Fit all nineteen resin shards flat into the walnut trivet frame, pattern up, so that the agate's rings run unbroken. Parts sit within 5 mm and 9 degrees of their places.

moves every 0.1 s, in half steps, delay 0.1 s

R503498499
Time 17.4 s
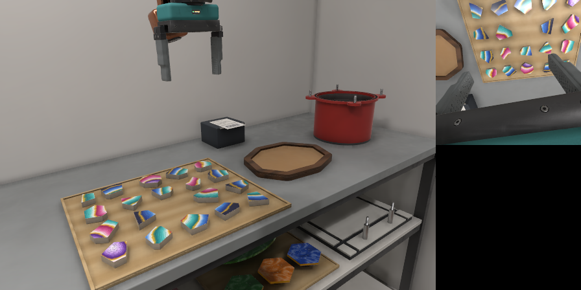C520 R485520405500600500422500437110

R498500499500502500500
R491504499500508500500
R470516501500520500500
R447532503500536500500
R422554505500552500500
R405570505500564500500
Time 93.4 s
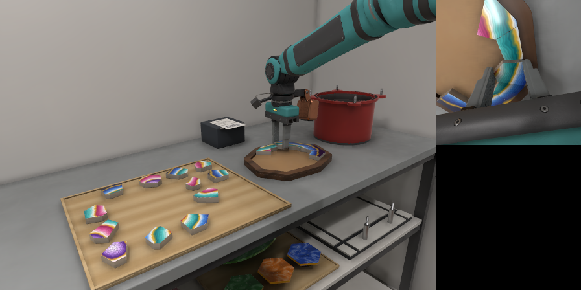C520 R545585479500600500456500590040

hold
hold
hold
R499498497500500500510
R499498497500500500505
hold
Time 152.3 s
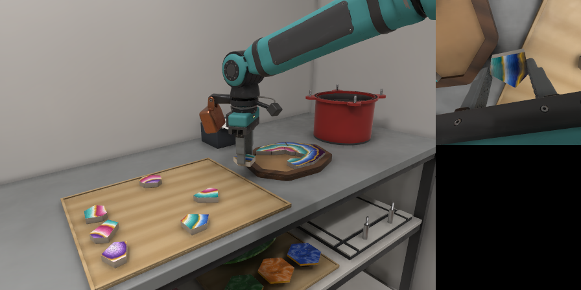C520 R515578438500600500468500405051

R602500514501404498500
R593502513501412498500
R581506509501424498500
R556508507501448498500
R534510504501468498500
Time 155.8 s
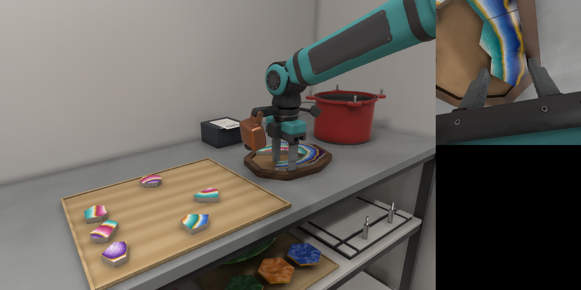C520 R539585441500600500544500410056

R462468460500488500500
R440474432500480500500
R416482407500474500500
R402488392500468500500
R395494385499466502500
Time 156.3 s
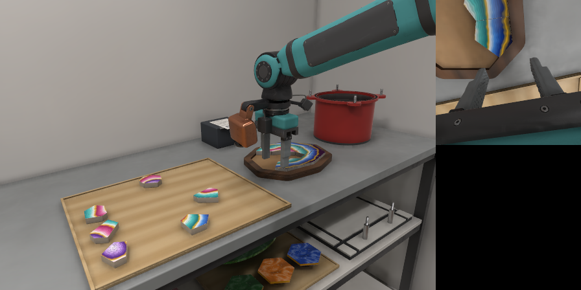C520 R527579428500600501555500417061

R393498384499464502500
R393498384499466502500
R391500382497466501500
R392502381497466501500
R394504382497466501500
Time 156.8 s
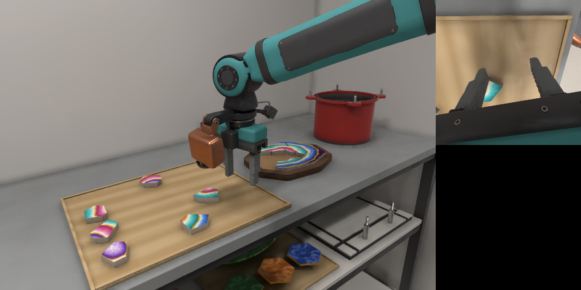C520 R503578402501600501575500434061

R402506392499468502500
R415510408498472503500
R440514435496480502500
R465516459496488502500
R485514483
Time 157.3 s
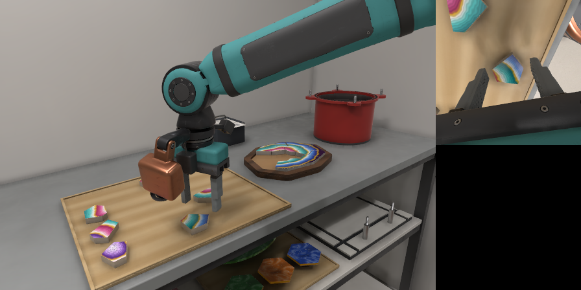C520 R485580382501600501587500451061

R496512492499498502500
hold
R501502498
hold
hold
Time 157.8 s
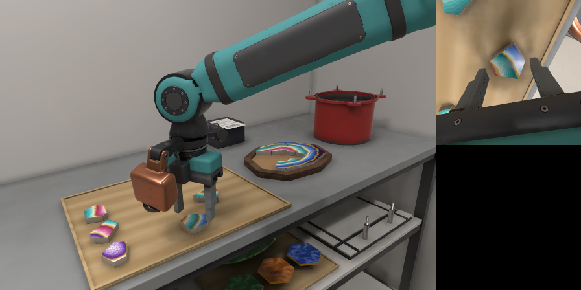C520 R483583380500600500588500453061

R503506499
R503516499
R503522499
R502520501
R503512499
R503506499
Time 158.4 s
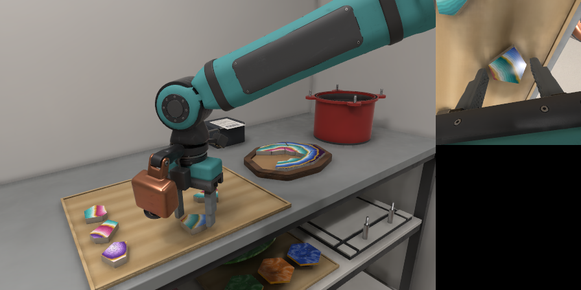C520 R483587380500600500588500453061

R501500498
hold
R500498500500500500460
R503498499500500500460
R503498499500500500460
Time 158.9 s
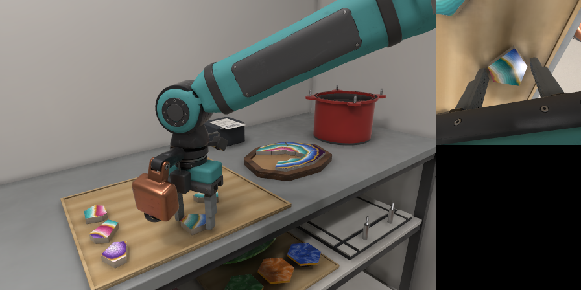C520 R483588380500600500588500453060

R503498499500500500490
R503498499500500500490
R502498501500500500490
hold
hold
R501498498
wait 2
R503486499
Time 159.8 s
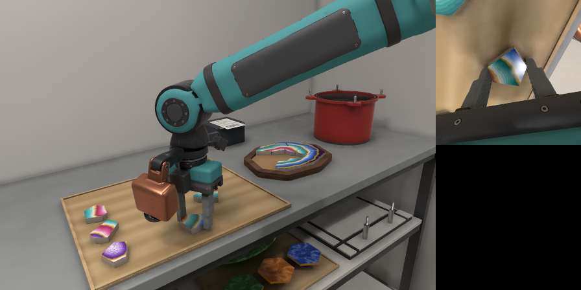C520 R483588380500600500588500453050

R504476501
R507464507502506501500
R515460517500516500500
R533462544500536500500
R552468569500558500500
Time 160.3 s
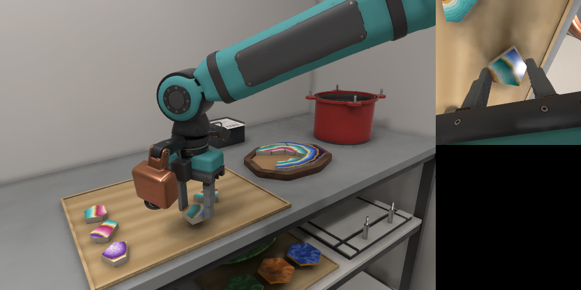C520 R484582382500600500585500448050

R572478597500578500500
R583486612502592501500
R591492622503600499500
R593496623503602499500
R593498623501602498500
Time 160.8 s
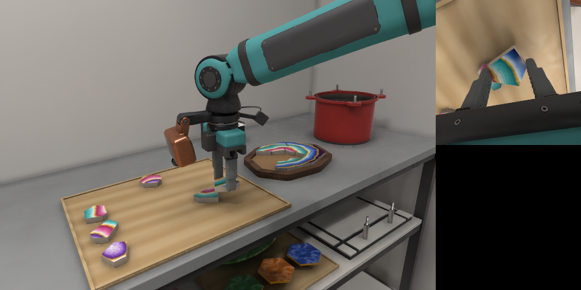C520 R501578405499600499536499407050

R593498623501602498500
R593500623502602497500
R592502621502600497500
R584504611502592497500
R573506598501580498500
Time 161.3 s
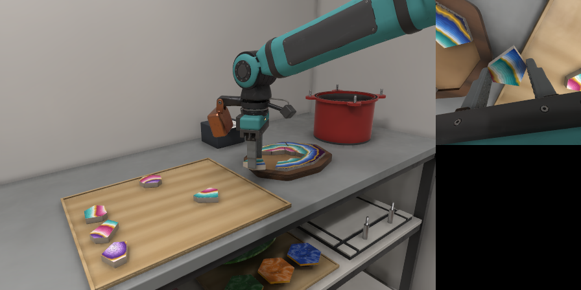C520 R522579435499600499452499412050

R552508569503556499500
R532510541503534499500
R515508517
R505508506501506498500
hold
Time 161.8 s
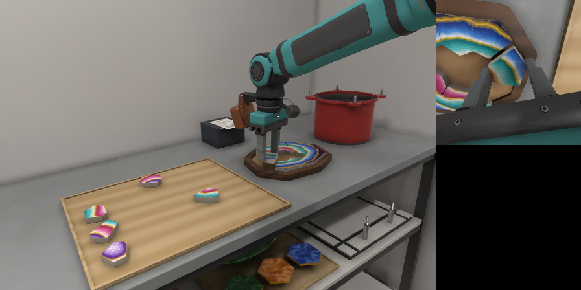C520 R529581445499600500430500428050

hold
hold
R502500497
R502504497
R501508498
R501510498
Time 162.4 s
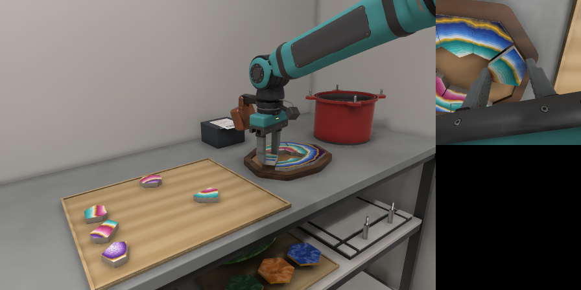C520 R530582445500600500430500429050

R501510498
R501510498
R499508497
R499508497
R501506496
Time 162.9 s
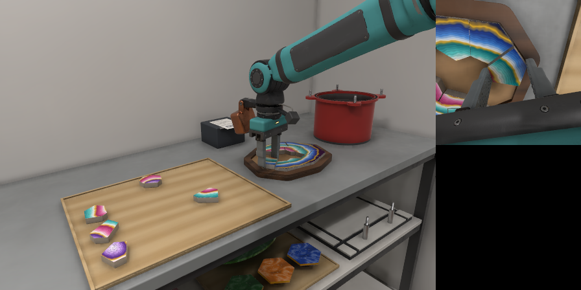C520 R529585445500600500430500429050

R502506494
R502504494
R502504497
hold
hold
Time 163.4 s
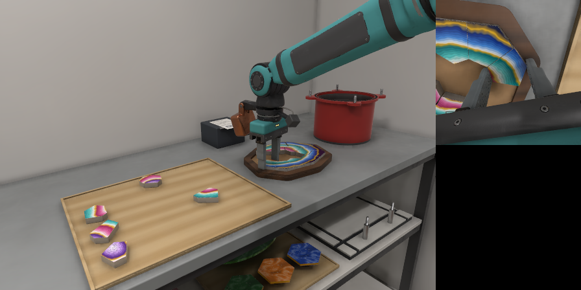C520 R530586444500600500430500428050

hold
R499498497500500500510
R499498497500500500505
hold
hold
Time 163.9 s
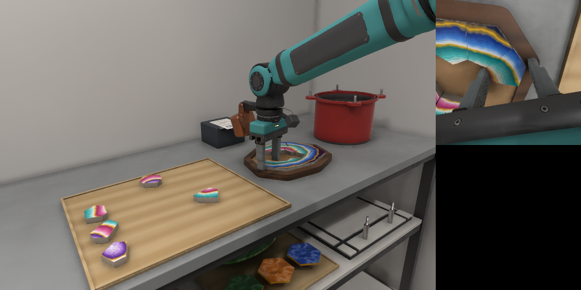C520 R529586444500600500430500428055

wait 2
R501490498
R501480498
R496470492500496500500
R482466483500490500500
R458468462500478500500
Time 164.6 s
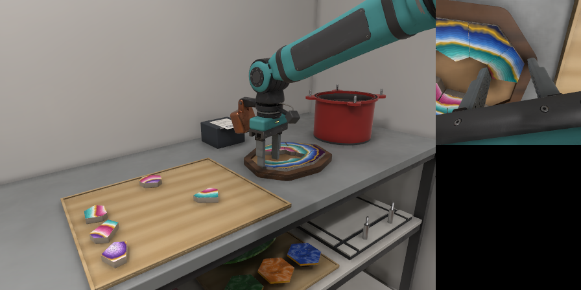C520 R529583443500600500431500428055

R432474439500464500500
R406482417500452500500
R391488404500442500500
R383496398500438500500
R384502397499438502500
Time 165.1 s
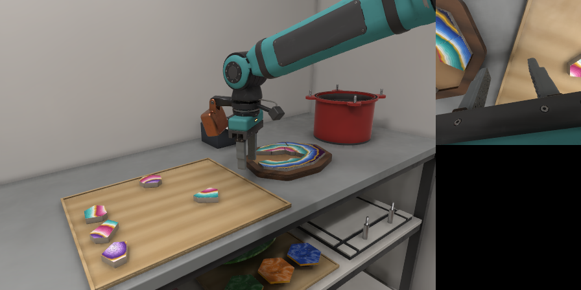C520 R511578428501600501458501409055

R391508404499444502500
R406510417499452502500
R434514441499464502500
R462516464499478502500
R484516484
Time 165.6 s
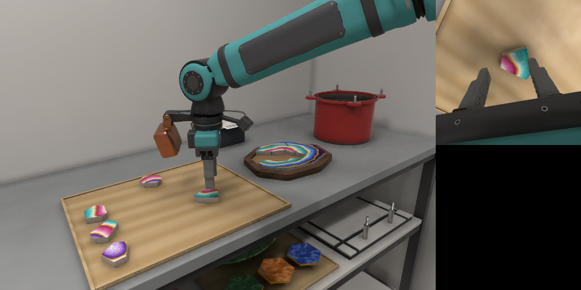C520 R490581409501600501495501400055

R495512494
hold
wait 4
R503498499
hold
hold
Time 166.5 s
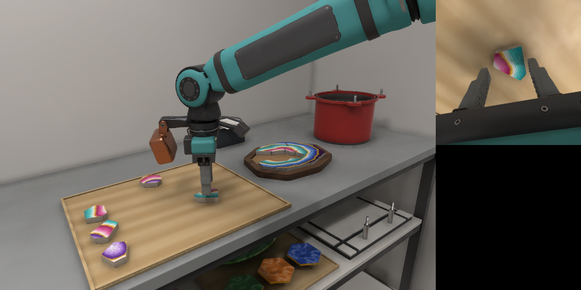C520 R489583408500600501497501400055

R503506499
R503514499
R503520499
R500518500
R501514498
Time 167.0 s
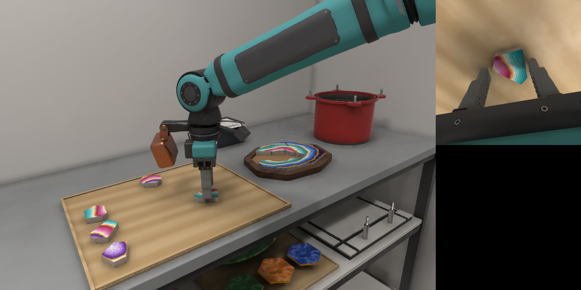C520 R489586408500600501497501400055

hold
R503502499
hold
R502498501500500500460
R501498498500500500460
R501498498500500500460
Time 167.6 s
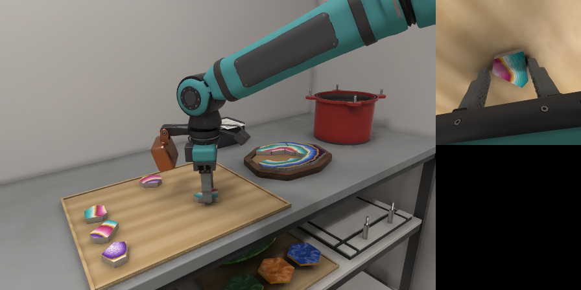C520 R489588408500600501497501400047

R501498498500500500490
R503498499500500500490
R503498499500500500490
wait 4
R501488498
R502476501
R505464506499504502500
R516458516499512502500
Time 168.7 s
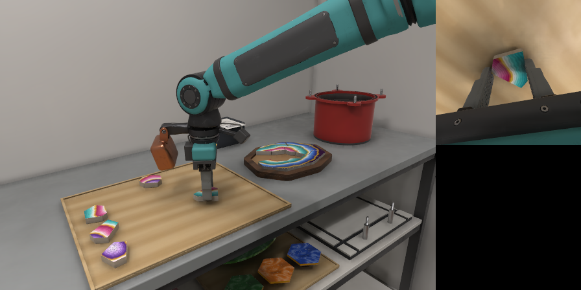C520 R489586408500600501497501400046

R533460537500528500500
R552468562500546500500
R570480586501564498500
R582486600501574498500
R588492606501580498500
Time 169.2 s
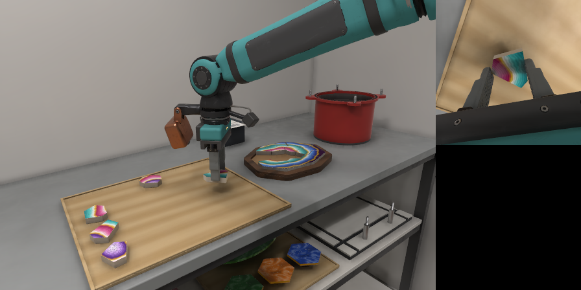C520 R497579418500600500472499404046

R591496608501580498500
R590500610501580498500
R588500608501580498500
R581504598502574497500
R571506584502564497500
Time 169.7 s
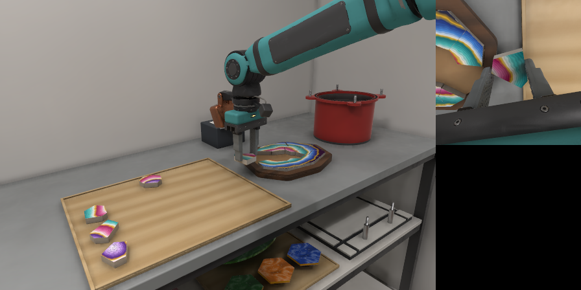C520 R516578443500600499421499439046

R552508559502544497500
R531508536503528499500
R514508515
R505508503
hold
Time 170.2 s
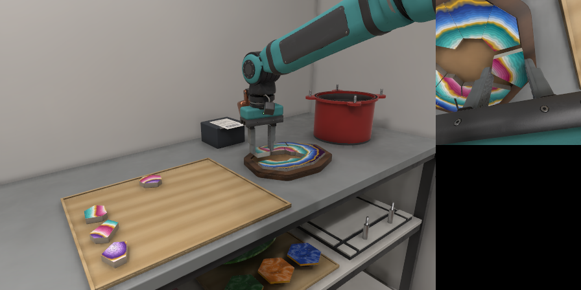C520 R526580456500600500405500468046

hold
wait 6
R501500498
R501504498
R501508498
R501510498
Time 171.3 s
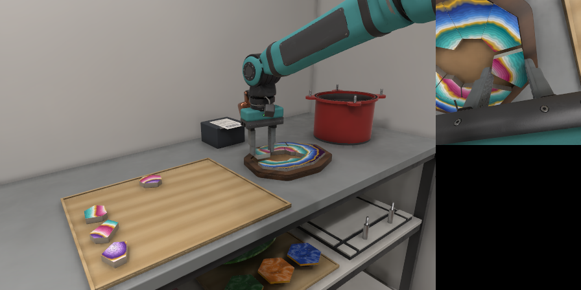C520 R527582456500600500405500468046

R501510498
R499510497
R499508497
R499508497
R499506497
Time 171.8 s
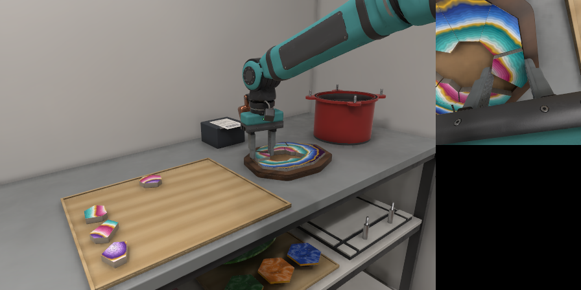C520 R526584456500600500405501468046

R498506496
R498504496
R499502497
hold
hold
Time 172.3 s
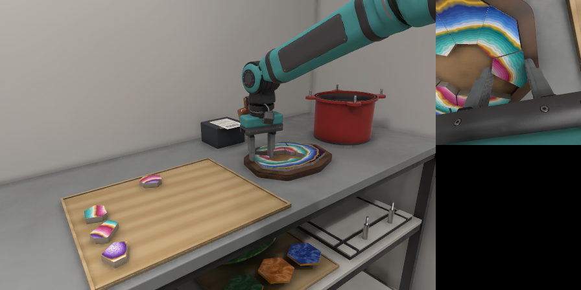C520 R526586455501600500405501469046

R501500498500500500510
R501500498500500500505
hold
hold
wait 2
R501488498
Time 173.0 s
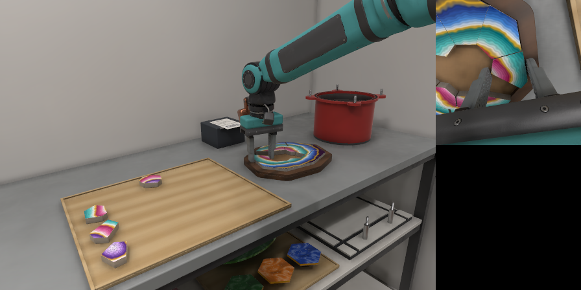C520 R526586455501600500405501468051

R499480497
R493470493500498500500
R484466484500496500515
R462468464500490500500
R438474441500484500500
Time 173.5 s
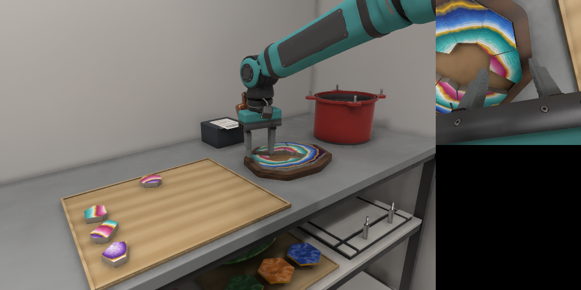C520 R523581453501600500406501466066

R414482420500476500500
R400488408500474500500
R393494401499472502500
R390496399499472502500
R390498399499470502500
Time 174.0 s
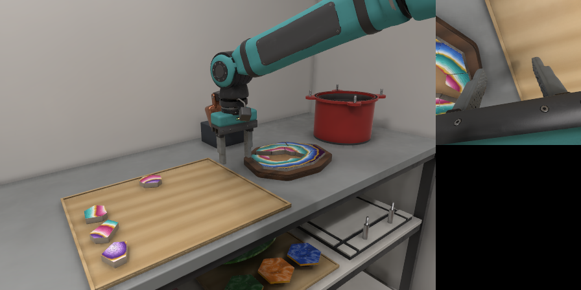C520 R504578435501600501413501450066

R390498399497470501500
R390500399497470501500
R390500399499472502500
R390498399499472502500
R390498399498472503500
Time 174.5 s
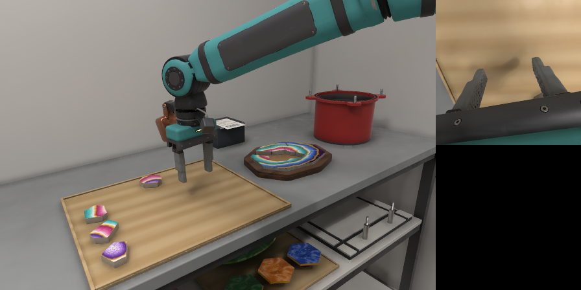C520 R477578410501600501428502430066

R390498399496470502500
R390500399499470502500
R392500400499470502500
R393504401499472502500
R402506409497474501500
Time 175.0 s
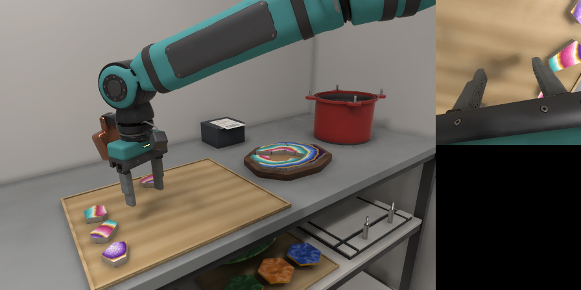C520 R452579387501600501446501416066

R416512421497478501500
R441514445499484502500
R465514466
R484514484499496502500
R496512495
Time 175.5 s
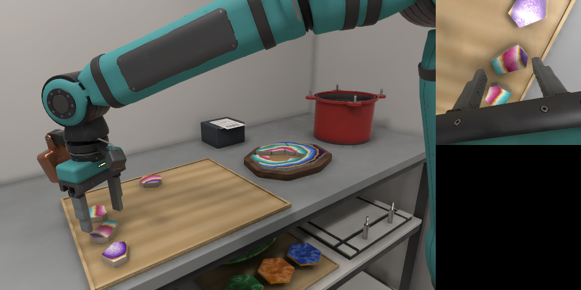C520 R439582375501600501456501410066

hold
hold
hold
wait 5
R504506501
R504514501
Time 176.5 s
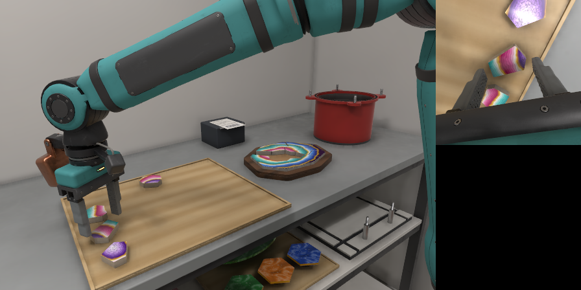C520 R439583375500600500457500410066

R503520502
R502518501
R502512501
R501506498
hold
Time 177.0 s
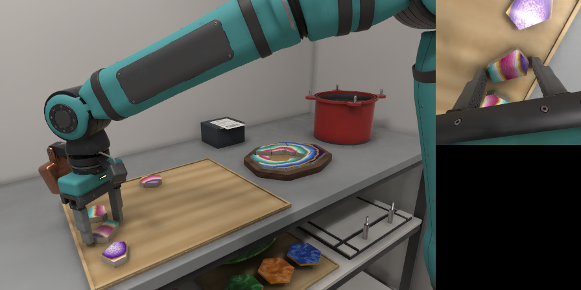C520 R439588375501600500457500410066

hold
R503496499500500500460
R503496499500500500460
R503496499499500502460
R503496499499500502490
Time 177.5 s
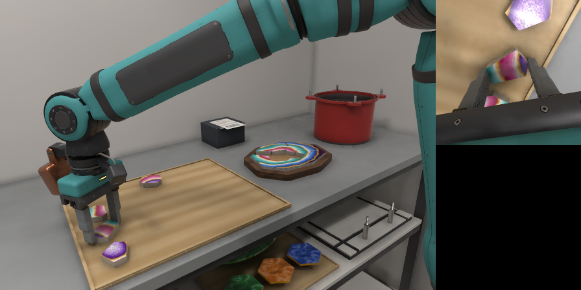C520 R439588375501600500457500410055

R503496499500500500490
R502498501500500500490
R502498501
hold
R503496499
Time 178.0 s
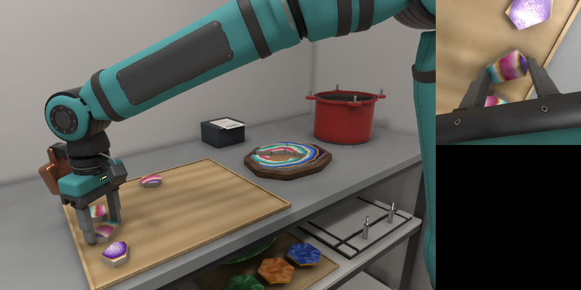C520 R439588375500600500457500410055

hold
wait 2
R503486499
R504476501
R508462506502496501500
R519458515500492500500
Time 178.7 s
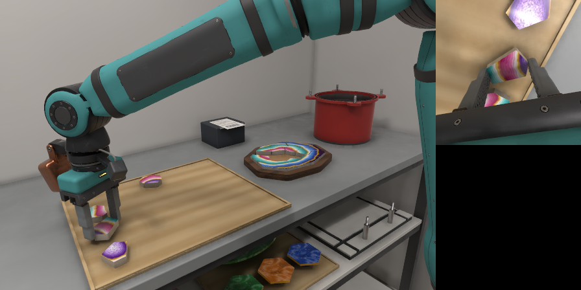C520 R439585375500600500457500410055

R542462538500480500500
R568468563500470500500
R592478585500458500500
R607484599500450500500
R614492606501446498500
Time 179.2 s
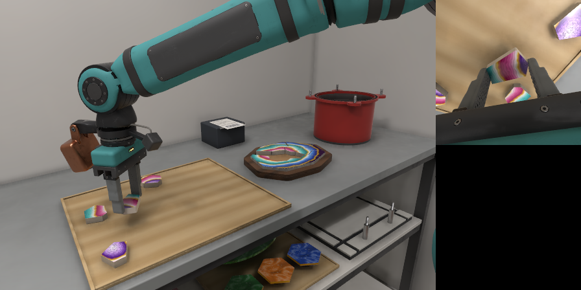C520 R452579388500600499477499403055

R616494610503446499500
R614496609503446499500
R617498609501446498500
R615498608501444498500
R617498609501446498500
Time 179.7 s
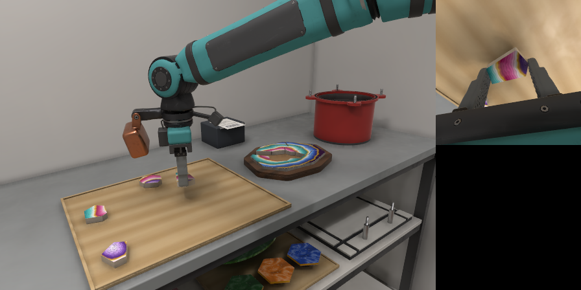C520 R477578412500600499520500402055

R616498610503446499500
R616498610501446498500
R614498609501444498500
R614498609501446498500
R617498609501446498500
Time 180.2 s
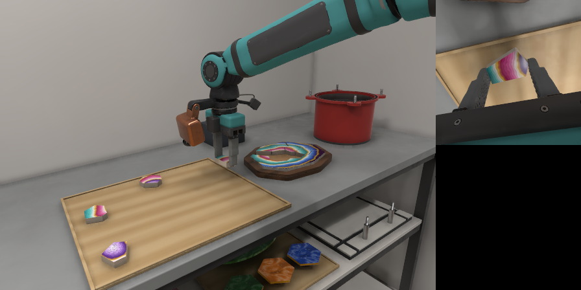C520 R503578437500600499559500419055

R615500608501446498500
R605504598502450497500
R591506586504458498500
R563508560502470497500
R540508537501482498500
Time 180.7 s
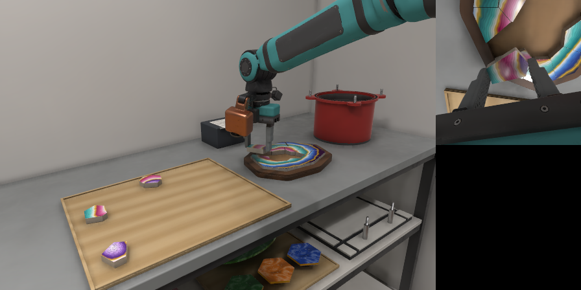C520 R526579460500600500585500447055

R516510516
R505508506
hold
hold
hold
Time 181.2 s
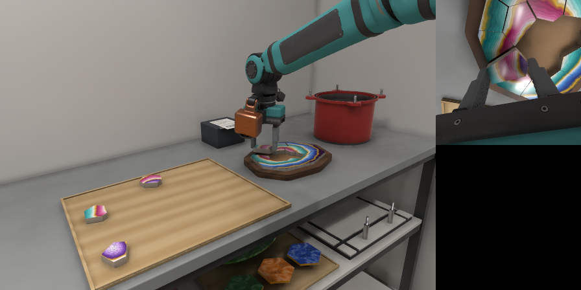C520 R529581463500600500588500452055

hold
hold
R499498497
hold
hold
R499496497
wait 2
R501498498
R501500498
R501502498
R499506497500498500500
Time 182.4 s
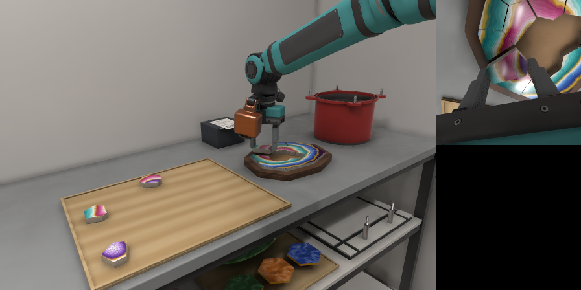C520 R529581463500600500588500452055

R499508497
R502510497
R502510497
R501510498
R500510500
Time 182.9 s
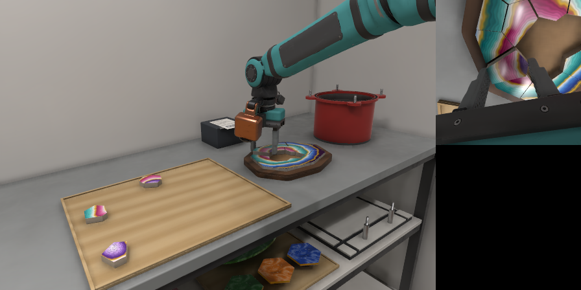C520 R529584463501600500588499453055

R500508500
R498506499
R498504499
hold
R501502498
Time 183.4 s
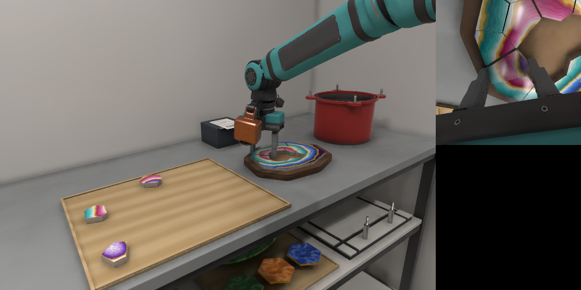C520 R529586463501600500588499453055

hold
hold
hold
R500498500500500500510
R500498500500500500505
hold
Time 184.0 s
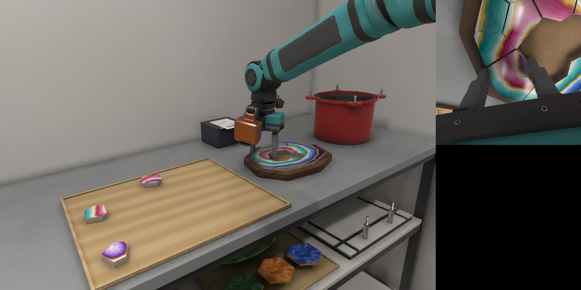C520 R529586463500600500588500453059

hold
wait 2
R501488498
R501480496
R495470489502506501500
R486466478502514501490
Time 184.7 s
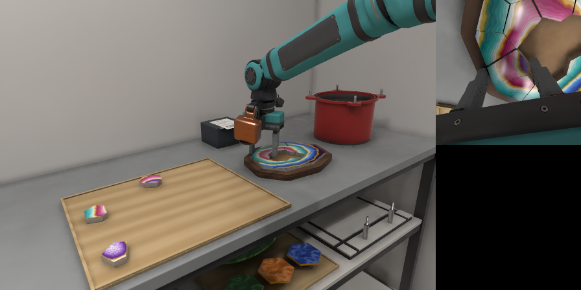C520 R529585463501600500588499453060

R465468452500532500500
R445474424500548500500
R421482396500566500500
R408488379500578500500
R402492370499586502500
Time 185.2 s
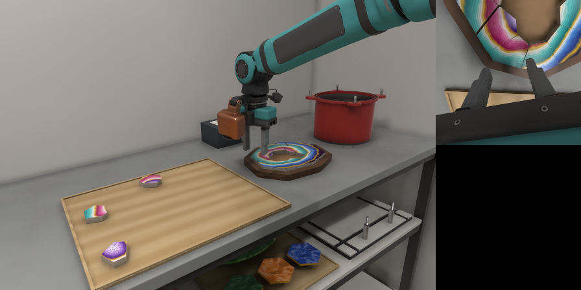C520 R520579451501600500572500431050

R401496368499588502500
R401498368501586503500
R400498366501586503500
R400498366499586502500
R401498368499588502500
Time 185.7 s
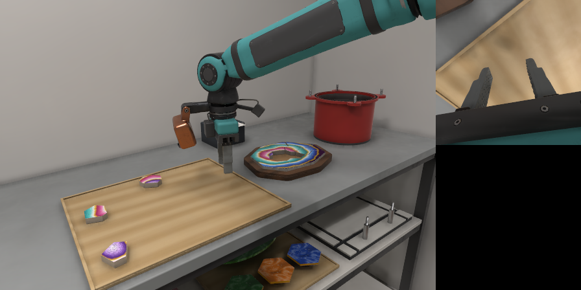C520 R497578422501600501513501401050

R401498368499588502500
R401498368499586502500
R400498366498586503500
R400500366499586502500
R401502368499588502500
